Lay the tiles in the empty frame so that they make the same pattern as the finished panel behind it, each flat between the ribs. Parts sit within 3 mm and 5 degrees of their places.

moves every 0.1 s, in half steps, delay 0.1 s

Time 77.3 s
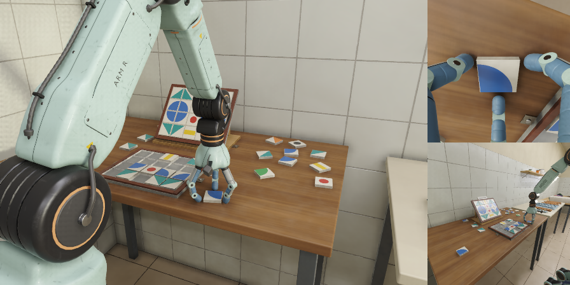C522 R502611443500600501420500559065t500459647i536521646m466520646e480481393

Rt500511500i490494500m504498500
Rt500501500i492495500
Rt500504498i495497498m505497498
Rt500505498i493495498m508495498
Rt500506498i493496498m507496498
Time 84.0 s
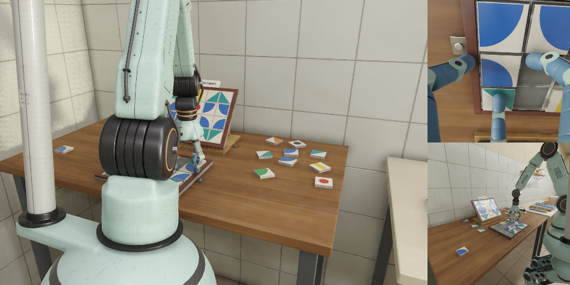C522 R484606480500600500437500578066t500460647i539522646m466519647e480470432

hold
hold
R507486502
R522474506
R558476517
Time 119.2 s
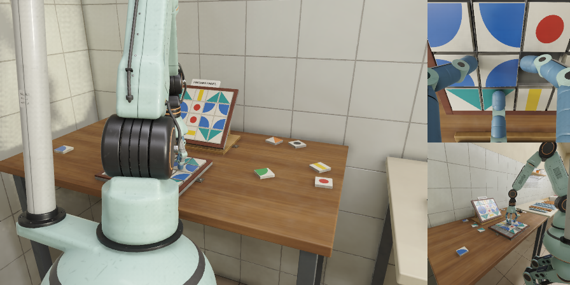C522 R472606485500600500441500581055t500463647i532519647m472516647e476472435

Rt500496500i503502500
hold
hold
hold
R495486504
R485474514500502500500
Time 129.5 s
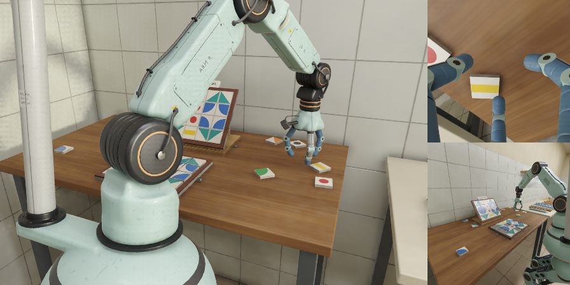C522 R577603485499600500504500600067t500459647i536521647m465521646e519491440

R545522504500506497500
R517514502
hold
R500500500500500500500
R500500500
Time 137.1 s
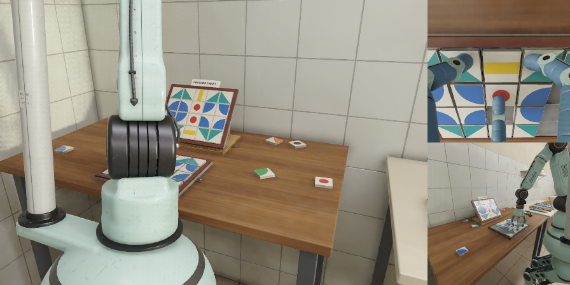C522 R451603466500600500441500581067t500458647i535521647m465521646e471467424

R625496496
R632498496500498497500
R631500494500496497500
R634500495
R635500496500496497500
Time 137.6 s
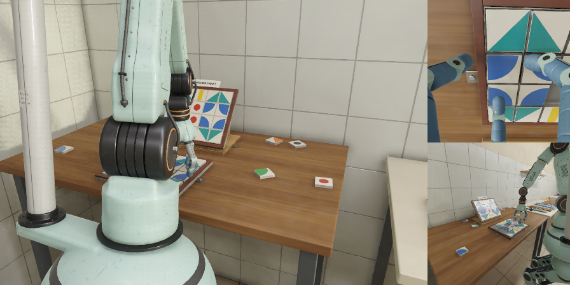C522 R483602465499600500438499579067t500458647i535521647m465521646e479465419

R635500496
R636500495498496497500
R632502496
R635502496500498497500
R634500495500496497500
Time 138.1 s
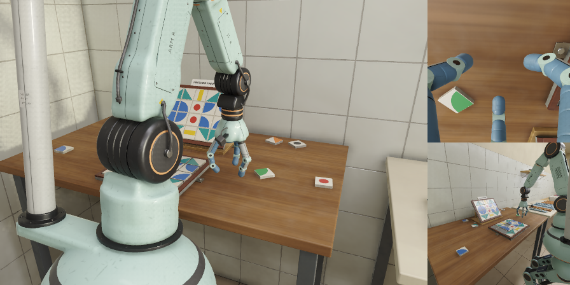C522 R519602464499600500436499577067t500458647i535521647m465521646e489468423

R634500495
R635502496499498498500
R636502495499496498500
R634502495
R628506497500498497500
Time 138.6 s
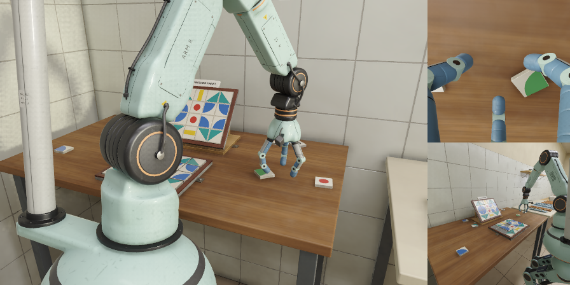C522 R555602463499600500434499575067t500458647i535521647m465521646e506476428

R616512498500498497500
R583520498500498497500
R547524500
R518514501
R504504499
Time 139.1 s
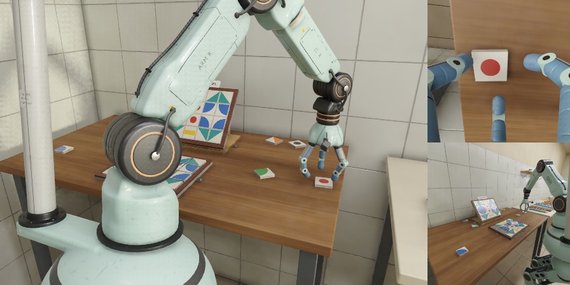C522 R581605462499600500432499574067t500458647i535521647m465521646e522487430

hold
hold
R504510499
R510520497503500500500
R509524498
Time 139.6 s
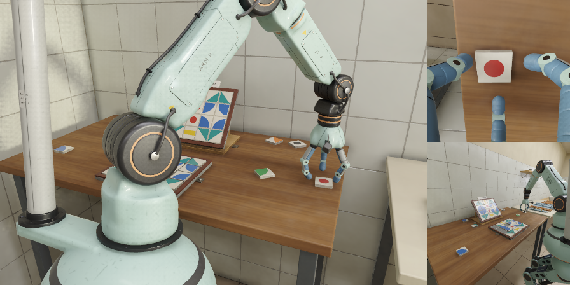C522 R582607462500600501432500574067t500458647i535521647m465521646e523488431

R504526499
R500522500
R500514500
Rt500501500
hold
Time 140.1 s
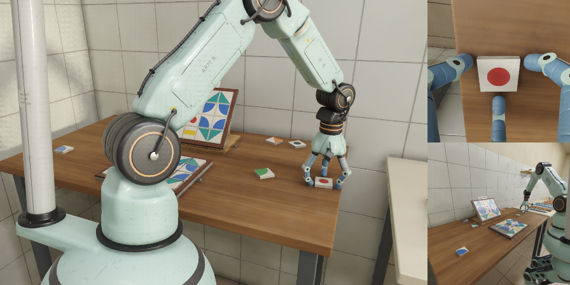C522 R583611461500600502433499574067t500458647i535521646m465521646e525490431

hold
Rt500512500i490494500m510494500
hold
Rt500513500i490493500m510494500
Rt500502499i499499499m500500499
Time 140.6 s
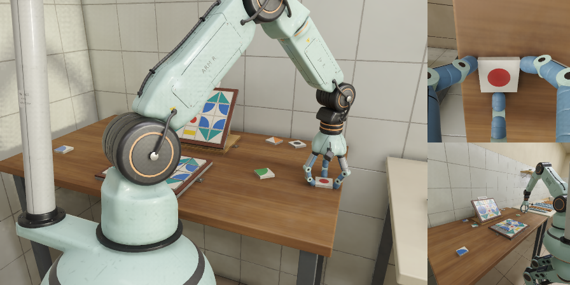C522 R583611461500600501433499574052t500465647i530518647m472516647e525490431

Rt500504498i495496498m503498498
Rt500505498
Rt500507499i494496499m505497499
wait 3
R498494501
R496474501
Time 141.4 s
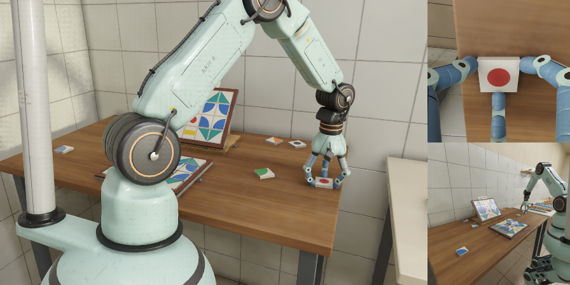C522 R583611461500600501433499574051t500465647i530518646m473515646e525490432

R480446493
R454432482500504500500i494495498
R425448474500508500500
R408478467498510501500
R401494464498510501500
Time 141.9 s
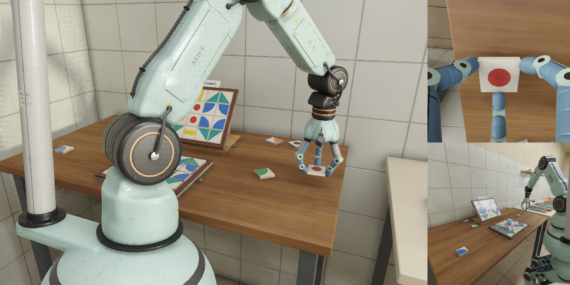C522 R576600459500600502434499575051t500466647i530518646m473516646e515480427

R405498466498510501500
R430500473498508501500
R457500482498504501500
R480500493
hold
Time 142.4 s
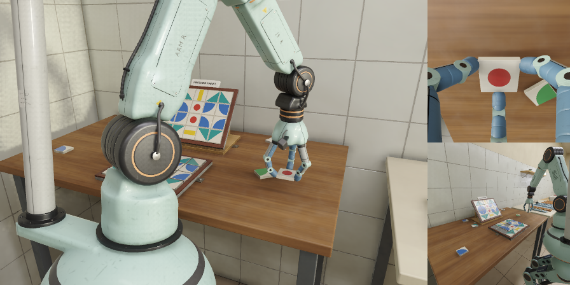C522 R553599450501600501441500581051t500466647i530518646m473516646e501471421

hold
hold
R500500500
B500502500
B500504500
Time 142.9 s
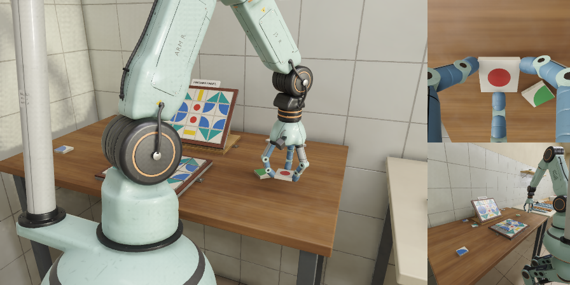C522 R552599450500600500441500581051t500466647i530518646m473516646e501471421

B500508500
Ri495494498 B500511500
B500515500
B500518499
B500520499
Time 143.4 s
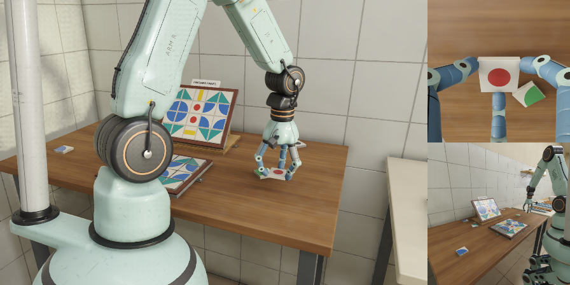C522 R547599452500600500441500581051t500466647i530518646m473516646e497471423

B500523500
B500525500
B500528500
B500531499
B500532499
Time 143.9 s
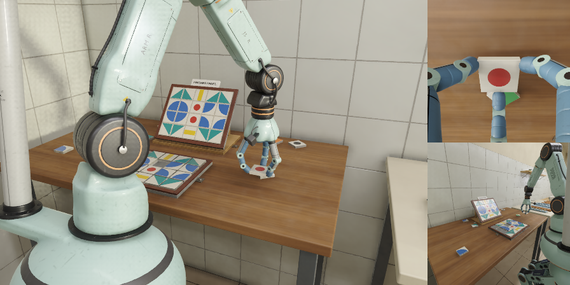C522 R534599457500600500441500581051t500466647i530518646m473516646e485471428

B499534500
B499535500
B500536499
B501537499
B500539500
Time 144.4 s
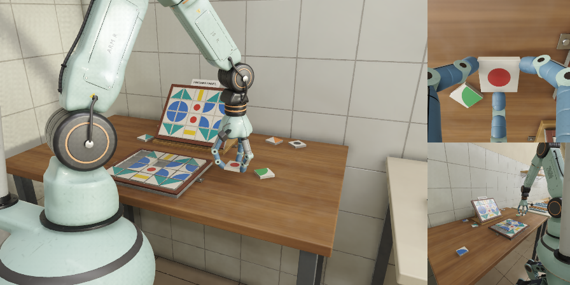C522 R517599465500600500441500581051t500466647i530518646m473516646e467471435

B500539500
B500539499
B500538499
B500538500
B500538500
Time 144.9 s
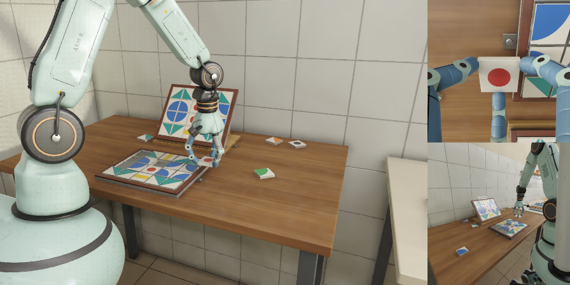C522 R497599473500600500441500581051t500466647i530518646m473516646e448471444

B500537499
B500535499
B500534499
B500532500
Rt500506498m503498499 B500531500
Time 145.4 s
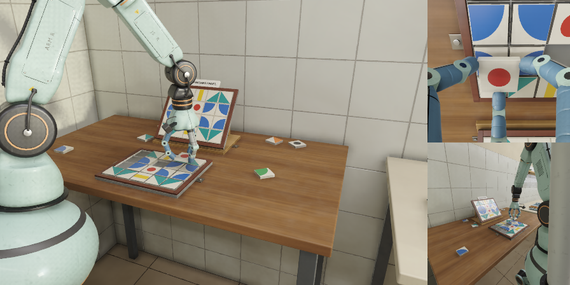C522 R479599481500600500441500581051t500466647i530518646m473516646e430471452

B500528500
B500526499
B500523499
B500521500
B500517500
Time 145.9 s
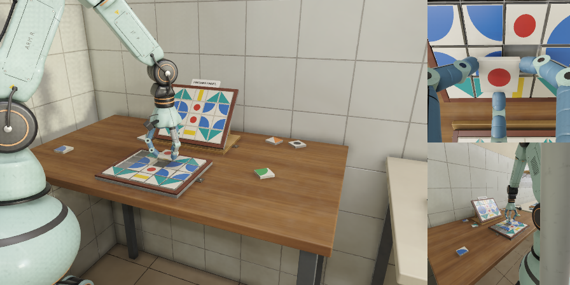C522 R466599487500600500442500581051t500466647i530518646m473516646e416471458

B500514500
B500511500
B500508500
B500505500
hold
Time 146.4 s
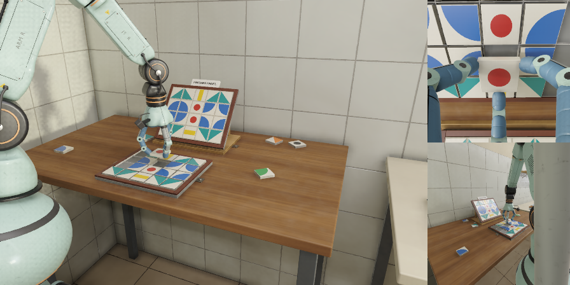C522 R460599489500600500442500581051t500466647i530518646m473516646e409471461

hold
hold
R500506500
R500514500
R500516503
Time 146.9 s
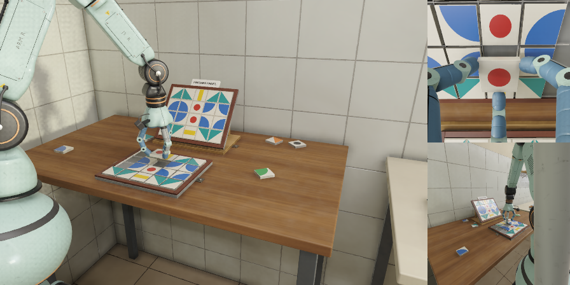C522 R460600489500600500441500581051t500466647i530518646m473516646e409471461

R500512503
R500506503
R500502500
hold
R500500500
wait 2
R500512500500498500500
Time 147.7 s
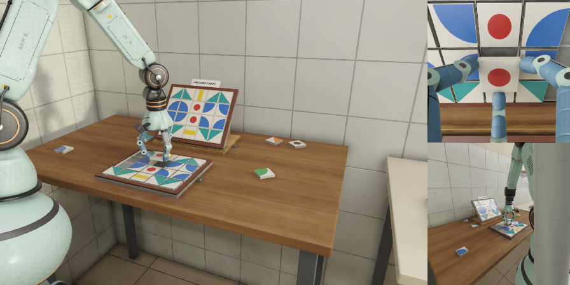C522 R460602490500600500442500581051t500466647i530518646m473516646e411472463

R498524501
R498522501
R500514500
hold
hold
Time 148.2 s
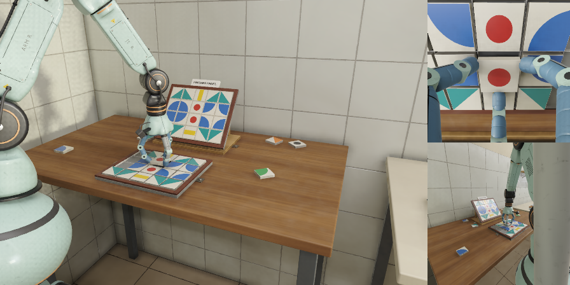C522 R460606490500600500441500581051t500466647i530518646m473516646e413474464

R500500500
hold
Rt500504499i496497499m502498499
Rt500501500i498499500m501499500
Rt500499500i501500500m499501500
Rt500497500i503501500m497502500
Rt500495500i505502500m496503500
Rt500494500i505502500m493504500
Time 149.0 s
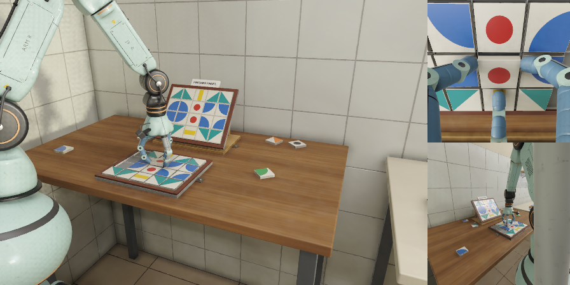C522 R460606490500600500441500581054t500464647i531519646m472517646e413474464

Rt500496500i503502500m494503500
hold
hold
hold
R492486503498504501500
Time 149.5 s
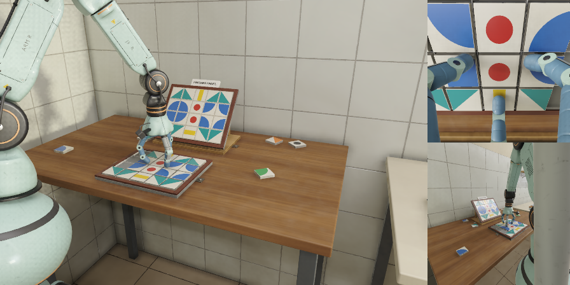C522 R460606490500600500441500581066t500459647i535521646m465520646e413474464

R479474508498510501500
R441476524500526500500
R403486538500544500500
R382494546500554500500
R379500548500556500500
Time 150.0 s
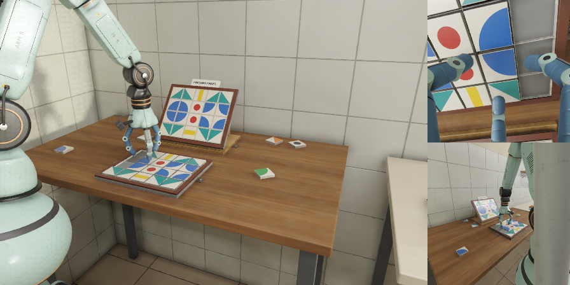C522 R444602496500600500463501593066t500459647i535521646m465520646e405470463

R377500550501556502500
R376500548501556502500
R376500548501556502500
R376500551502558503500
R373500550502558503500
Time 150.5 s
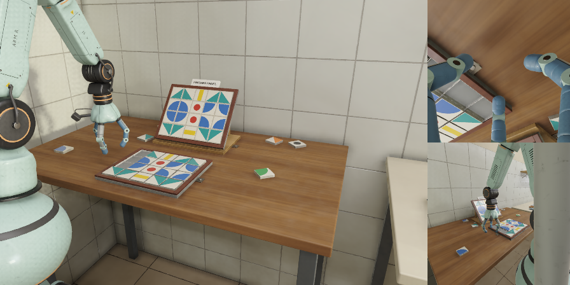C522 R411601510501600499516500599066t500459647i535521646m465520646e392467463

R377500550500556503500
R376500551500558503500
R376502551502558503500
R380508547502554503500
R390512543501550502500
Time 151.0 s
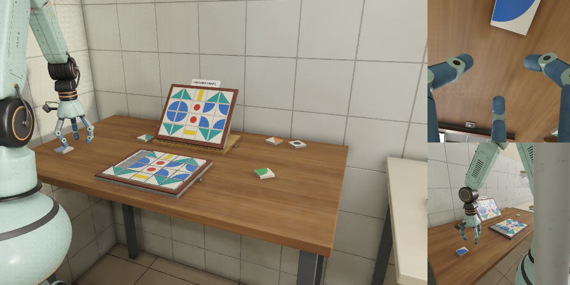C522 R377602523501600500564500577066t500459647i535521646m465520646e384469470

R420518533501536502500
R456522518500520503500
R483516508
R494506502501502502500
hold
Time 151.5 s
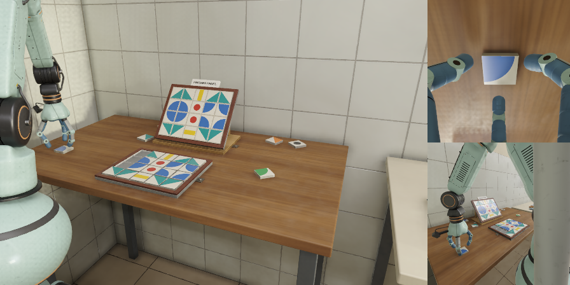C522 R362606529500600499580500560066t500459647i535521646m465520646e377473479

hold
R506518501
R508534501500502497500
R507532502
R503520500
